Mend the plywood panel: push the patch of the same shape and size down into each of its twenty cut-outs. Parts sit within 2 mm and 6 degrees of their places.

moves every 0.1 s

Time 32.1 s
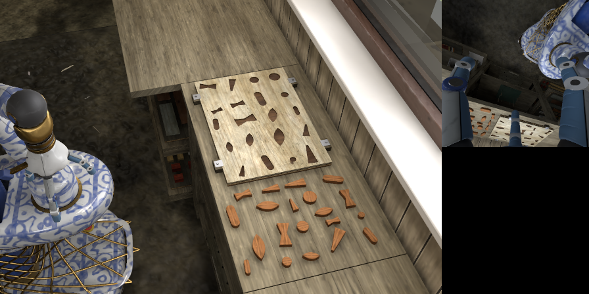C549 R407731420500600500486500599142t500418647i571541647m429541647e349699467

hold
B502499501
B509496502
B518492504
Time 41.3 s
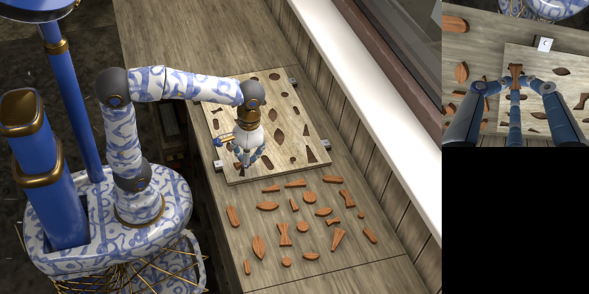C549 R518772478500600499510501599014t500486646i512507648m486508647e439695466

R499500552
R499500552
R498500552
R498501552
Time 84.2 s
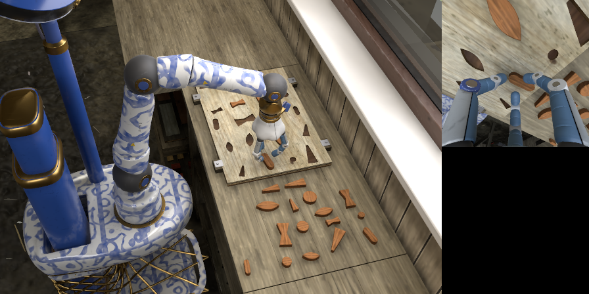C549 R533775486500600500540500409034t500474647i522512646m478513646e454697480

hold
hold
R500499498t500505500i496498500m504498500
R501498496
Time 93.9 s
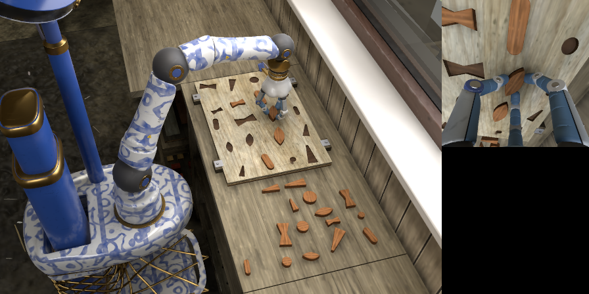C549 R542779533500600500600500498031t500478647i521512647m479512647e468708502

R499504500
R500503500
Rt500501500i501500500m499500500
Rt500502500i501500499
Rt500503500m498500500
hold
R500501500t500501500i500499500m500499500
R500500500t500499500i500500501m500499500
Rt500498500m499500500
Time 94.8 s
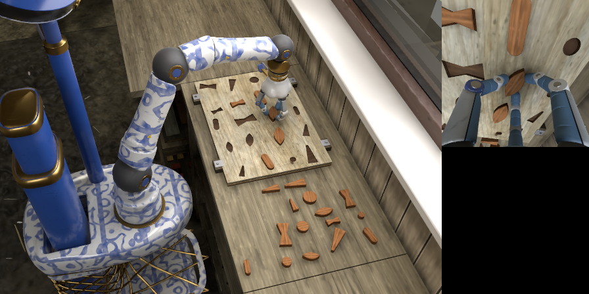C549 R542779533500600500600500498034t500477647i523514647m478513647e468708502

Rt500497500i501501500
R500499500t500497500i502501500m498501500
R500497500t500492500i505503500m495503500
R500491500t500494500i503502500
R500486500i502500500m498501500
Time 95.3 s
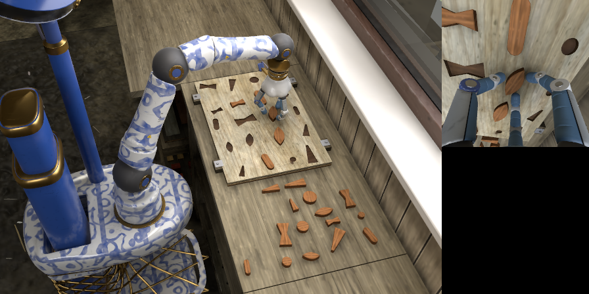C549 R542777533500600500600500498044t500470647i526516647m474516647e468708501

R500489499
Rm501499500
hold
hold
R500499501t500507500i495497500m505497500
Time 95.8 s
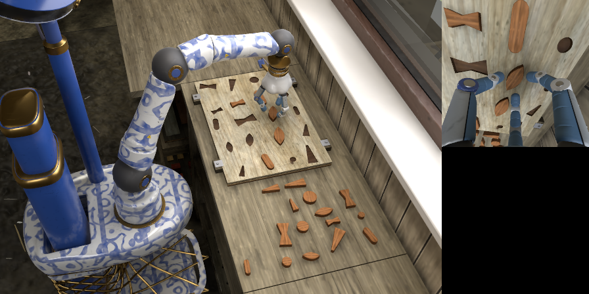C549 R542775533501600500600499498044t500470647i526515647m474515647e467707501

R500498501
R500498500t500507500i495497500m505497500
Rt500507499i494497499m505497499
R499500500t500507500i495497500m505497500
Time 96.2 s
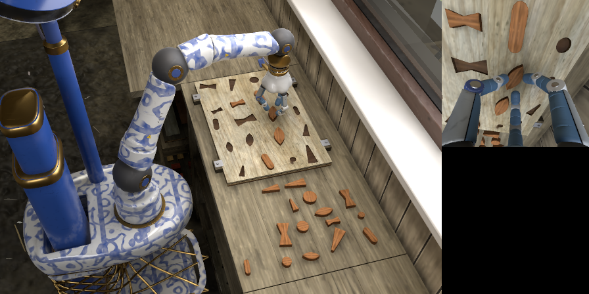C549 R542774533501600500600499498028t500479647i520511647m480512647e468707501

Rt500506500i495497500m505497500
Rt500506500i495498500m504497500
Rt500506500i495497500m505497500
R499500500t500506500i495497500m505497500
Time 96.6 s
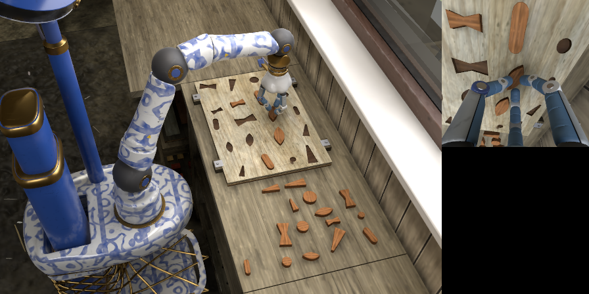C549 R542774533501600500600500498015t500487647i514508647m486508647e467707501

R499501500t500506500i495497500m505497500
Rt500506500i495497500m505497500
R500501500t500506500i495497500m505497500
Rt500505499i495497499m505497499
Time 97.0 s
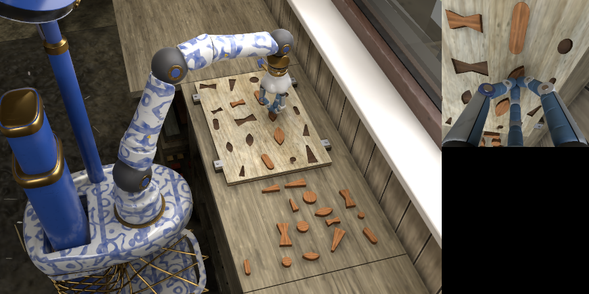C549 R541775533500600500600500498002t500494647i509505647m491505647e467707501

R500502500i494497499m505497499
R500506500i497498499m502499499
R500509500t500505497i495497497m505497497
R500510500i495497496
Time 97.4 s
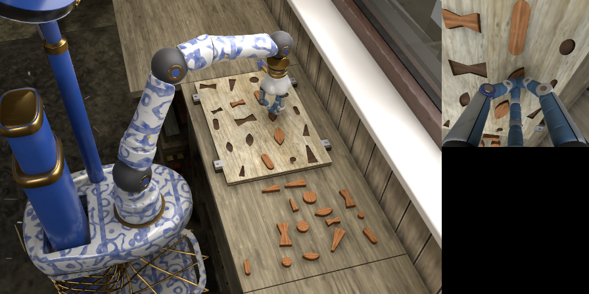C549 R541777533501600500600499498000t500494647i507505647m493505647e467707501

R500512499t500510495i488493493m511493493
R501513500t500515492i482489488m517489488
R501513500499500500500t500516491i481488487m519488487
hold
